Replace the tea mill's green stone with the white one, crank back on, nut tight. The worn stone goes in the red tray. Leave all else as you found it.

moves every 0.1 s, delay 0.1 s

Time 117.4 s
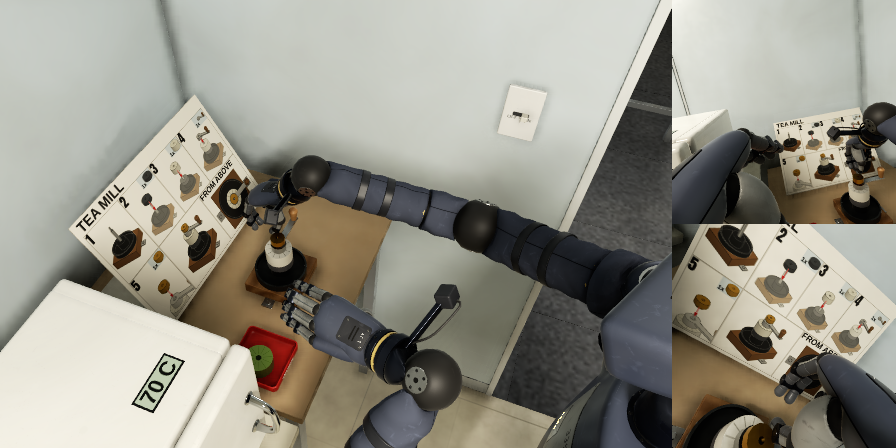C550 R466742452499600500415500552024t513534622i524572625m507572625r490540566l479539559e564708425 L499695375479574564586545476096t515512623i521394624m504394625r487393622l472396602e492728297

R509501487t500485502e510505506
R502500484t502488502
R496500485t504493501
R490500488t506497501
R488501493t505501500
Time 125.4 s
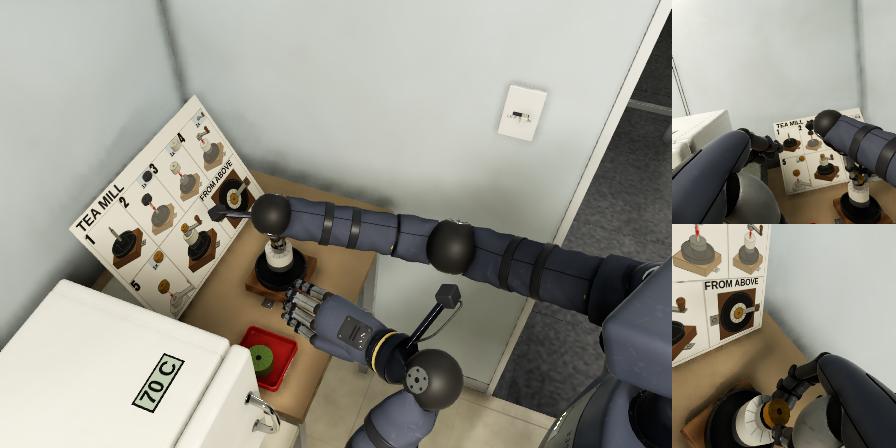C550 R471742445500600500507500600018t509531623i525564625m507562624r490543556l478542551e550704411 L499694375479574564586545476096t515512623i521394624m504394625r487393622l472396602e492728297

hold
Rt517533485i496484494m499488494
hold
Rt516531486m499490495
Rt509516495i498492497m500495498
R497499500500501500500t500499500i501500500m501501500
R496499500t500498500i500501500m501502500
Rt501498500i500503500m501504500
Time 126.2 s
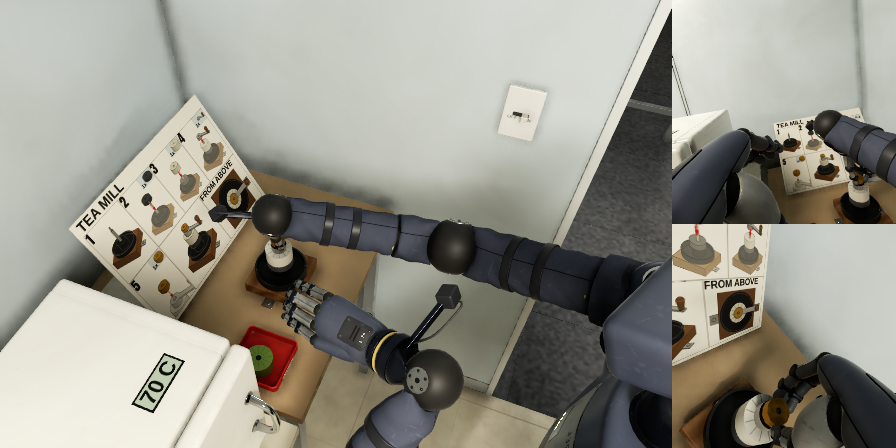C550 R472742445500600500507500600018t510529623i524565625m505560623r490543556l478542551e550705411 L499694375479574564586545476096t515512623i521394624m504394625r487393622l472396602e492728297

Rt502498500i500504500m500504500
Rt503492500i500509500m500509501r500498502l500499501
Rt505482500i500517501m500520501r500499504l501497503
Rt505480500m500520501r500497504l500498505
R501492500501498502500t503489500i500508500m500512500r500499506
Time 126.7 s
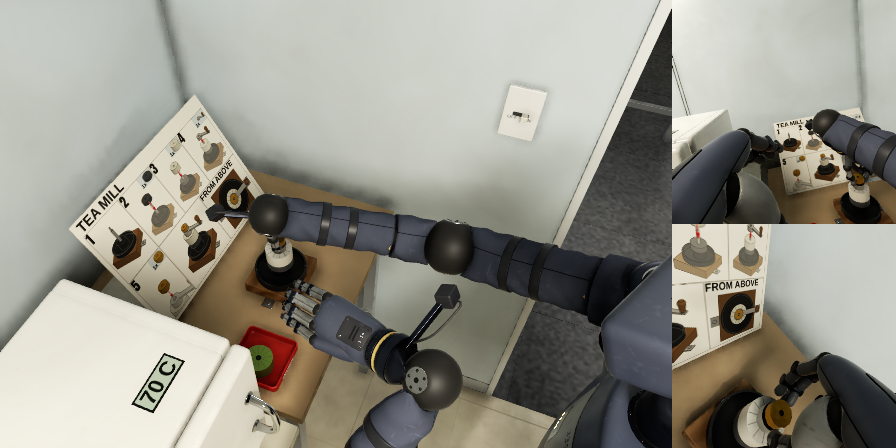C550 R471742445500600500508500600040t512519624i524576625m506573624r490542558l478540552e549704410 L499695375479574564586545476096t515512623i521394624m504394625r487393622l472396602e492728297

R502480499504496506500t501498501m500503501r500499503l500500502
R506473500506495509500r500500502l501500502
R512473500507494510500r500500502
R520478501508493511500
R527486502509493512500r500500502l500500502
